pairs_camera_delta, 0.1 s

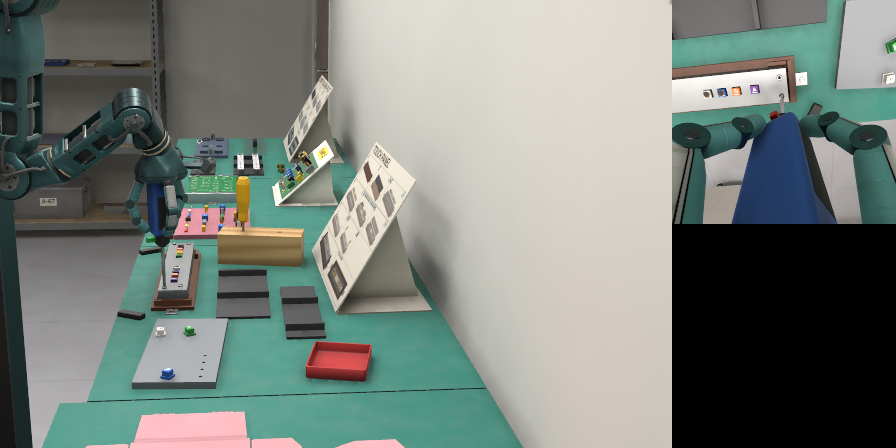R -334 4 1780, -1 97 26, -50 22 -84, 40, tips 0 -28 151, 21 12 151, -28 16 151. Base. Camera 638, 1 -97 -26

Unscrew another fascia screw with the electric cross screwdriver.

position x=-1 y=+6 z=+1 rotation rx=+0.0 ry=+0.1 rz=+0.0 grip=-15 thumb thumb_x=+0 thumb_y=+29 thumb_z=-15 index index_x=-34 index_y=-20 index_z=-25 middle middle_x=+37 middle_y=-21 middle_z=-23 | base forward=+0 left=+0 turn_left=+0.0
